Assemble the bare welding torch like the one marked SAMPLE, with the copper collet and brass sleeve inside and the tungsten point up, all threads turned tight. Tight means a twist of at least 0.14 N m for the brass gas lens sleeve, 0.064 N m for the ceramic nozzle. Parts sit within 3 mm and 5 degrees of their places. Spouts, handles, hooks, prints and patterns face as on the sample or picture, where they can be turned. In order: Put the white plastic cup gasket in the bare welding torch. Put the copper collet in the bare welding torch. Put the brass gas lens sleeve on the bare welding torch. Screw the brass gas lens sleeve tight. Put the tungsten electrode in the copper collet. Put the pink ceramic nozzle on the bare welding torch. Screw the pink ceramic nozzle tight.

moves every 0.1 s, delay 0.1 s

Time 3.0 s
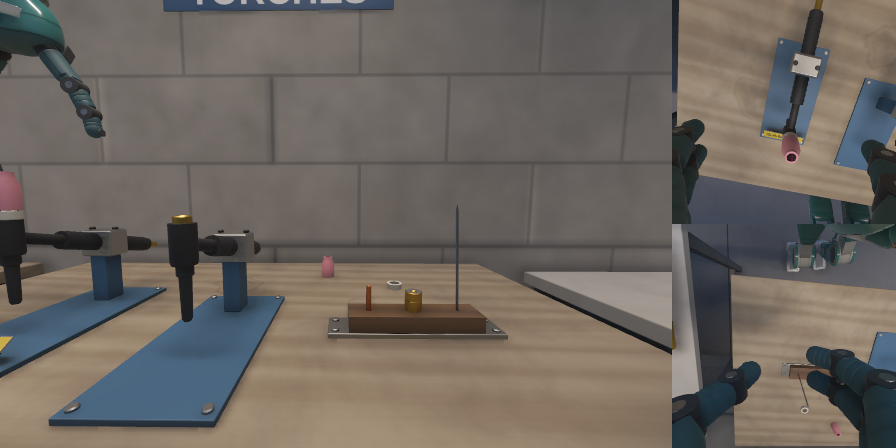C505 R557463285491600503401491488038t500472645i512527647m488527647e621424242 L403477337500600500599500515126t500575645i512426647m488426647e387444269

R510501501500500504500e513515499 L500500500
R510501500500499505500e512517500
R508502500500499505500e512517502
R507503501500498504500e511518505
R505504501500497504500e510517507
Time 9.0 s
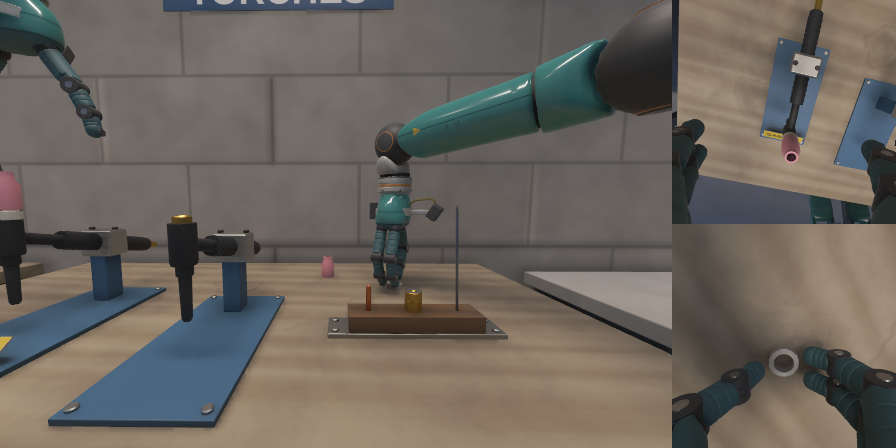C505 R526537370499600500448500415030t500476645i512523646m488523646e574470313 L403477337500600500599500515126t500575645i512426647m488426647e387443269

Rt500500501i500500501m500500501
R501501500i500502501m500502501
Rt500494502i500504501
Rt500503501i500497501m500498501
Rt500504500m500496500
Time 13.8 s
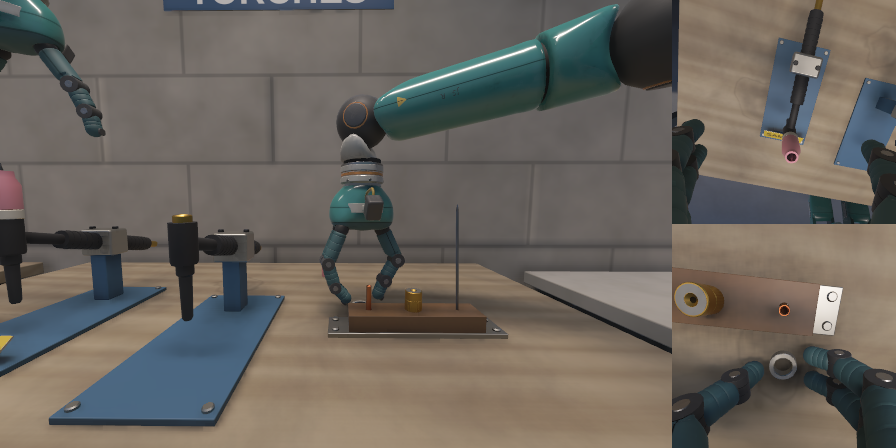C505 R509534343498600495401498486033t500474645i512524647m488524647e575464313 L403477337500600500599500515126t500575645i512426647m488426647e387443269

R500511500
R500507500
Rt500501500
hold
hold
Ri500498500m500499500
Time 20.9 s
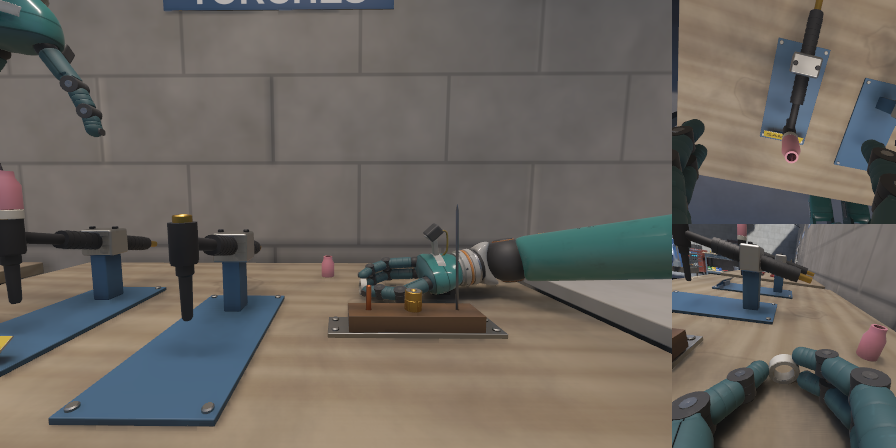C505 R515537361402518502499483599021t500479646i512515647m488518647e602503296 L403477337500600500599500515126t500575645i512426647m488426647e387443269

R500500499500500499500
R502500500500500497500
R503500500500500495500
R503500500500500495500
R503500500500500496500
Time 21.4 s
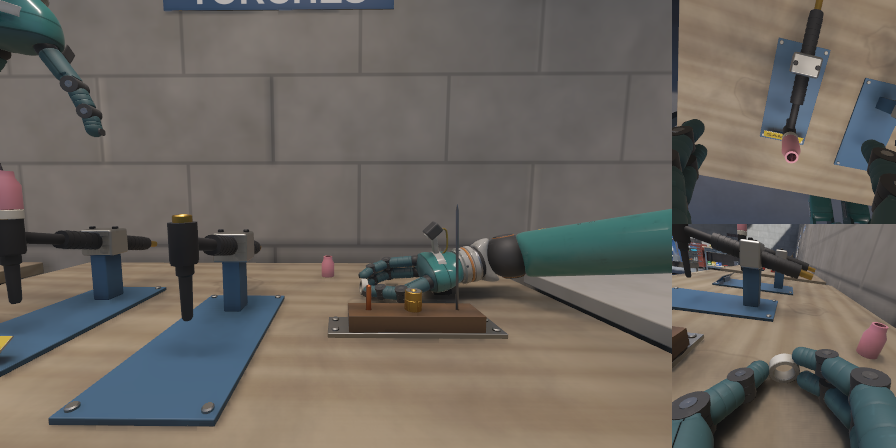C505 R515537361402522502498483599020t500479646i512515647m488518647e603501296 L403477337500600500599500515126t500575645i512426647m488426647e387443269

R503500500500500496500
R504501500500500497500
R504501500500500497500
R503501500
hold
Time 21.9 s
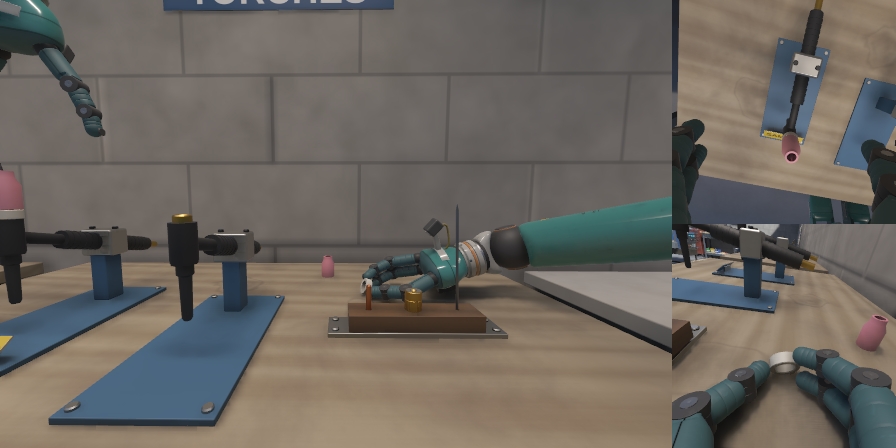C505 R517537361404529502497483599020t500480646i512516647m488517647e605498296 L403477337500600500599500515126t500575645i512426647m488426647e387443269

hold
R501500500
R503500500m500501500
R503500500t500498500i500503500m500503500
R503500500t500494500i500508500m500507500
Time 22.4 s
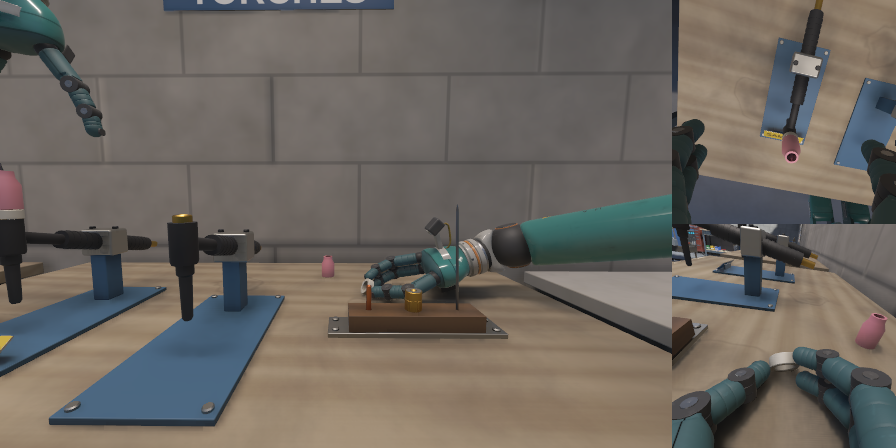C505 R518537361404529502497483599020t500480646i512515647m488517647e605498296 L403477337500600500599500515126t500575645i512426647m488426647e387443269

Rt500492500i500512500m500510500
R502499500t500493500m500509500
Rm500505500
R501498500
R500498500
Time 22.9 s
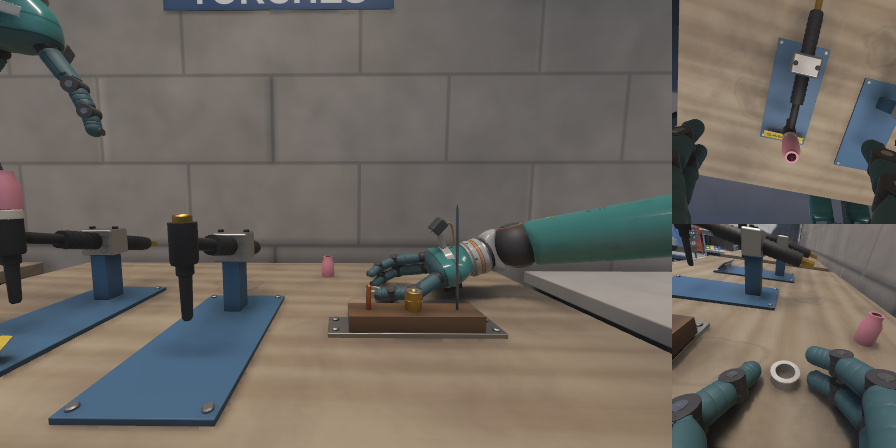C505 R519537361404529502497483599038t500472646i512527647m488527647e606497295 L403477337500600500599500515126t500575645i512426647m488426647e387443269

R500498500
hold
hold
hold
R500492500505494496500t500501500i500499500m500499500
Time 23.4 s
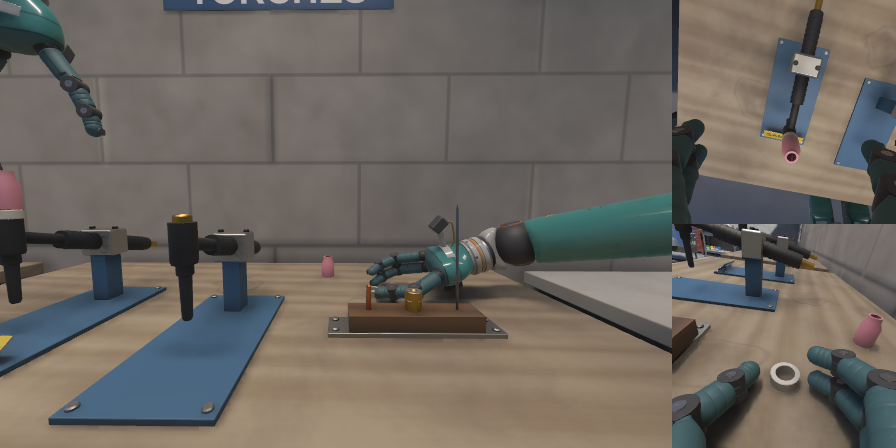C505 R519536361404529502497483599039t500471646i512528647m488528647e606497295 L403477337500600500599500515126t500575645i512426647m488426647e387443269

R500485500510487492500
R499484501513482489500
R498489501515479487500
R498492502515478487500
R498494502515478487500
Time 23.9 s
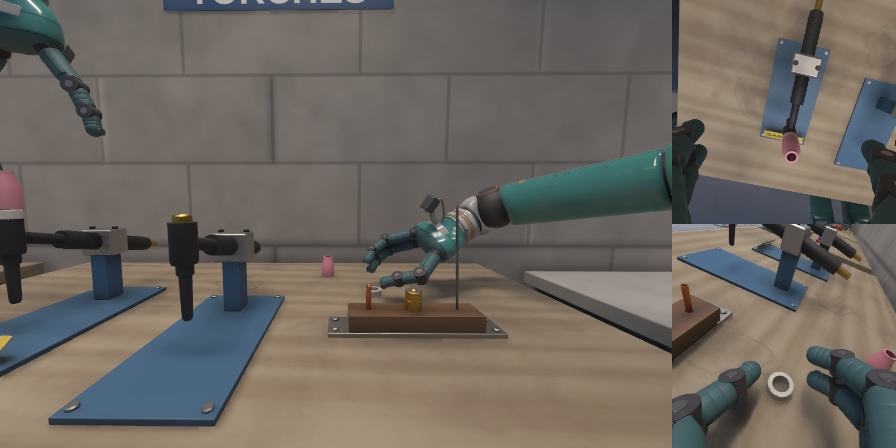C505 R519530361415550481460464585038t500472646i512527647m488527647e597487304 L403477337500600500599501515126t500575645i512426647m488426647e387443269

R497496502516478487500
R496497503516478487500
R496498503516479487500
R496498503516479487500
R496499502516478487500
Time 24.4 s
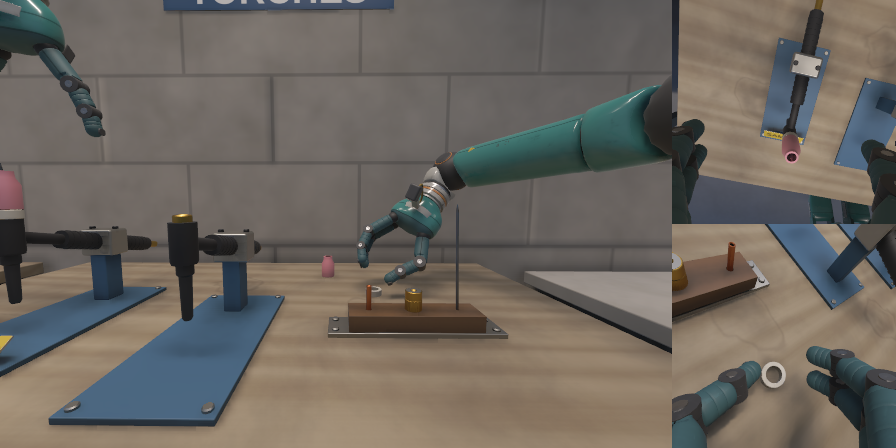C505 R518529362442575470422459547038t500472646i512527647m488527647e582478311 L403477337500600500599501515126t500575645i512426647m488426647e387443269

R496499502516478487500
R496499502516479487500
R496499502515479487500
R497500502515478487500
R497501502516478487500
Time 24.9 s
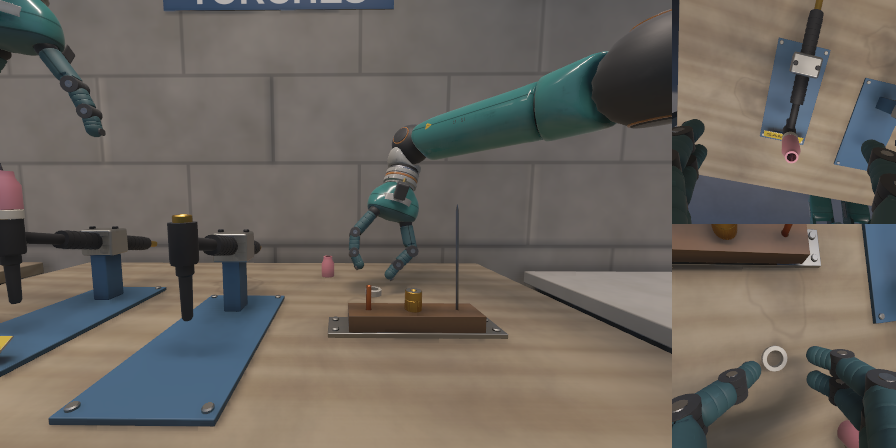C505 R516529363474594478404473499038t500472646i512527647m488527647e572470314 L403477337500600500599501515126t500575645i512426647m488426647e387443269

R497502502516479487500
R497502501515480488500
R498502500513483490500
R499501499510487492500
R500501500505493496500
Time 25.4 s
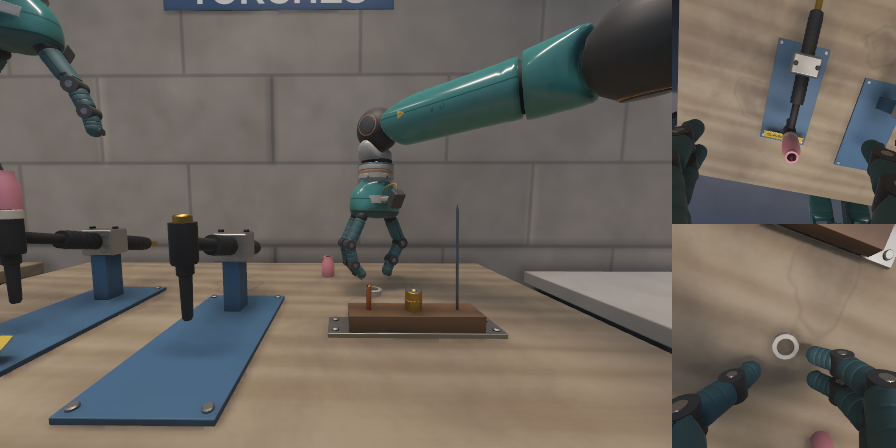C505 R516531364499600499407499462038t500472646i512527647m488527647e571465314 L403477337500600500599500515126t500575645i512426647m488426647e387443269

R500500500
R500500500500500500500
hold
R500501499t500504500i500497500m500497500
R500508495t500504499i500497499m500497499e503498499
R501515492t500503500i500497500m500497500e506502499
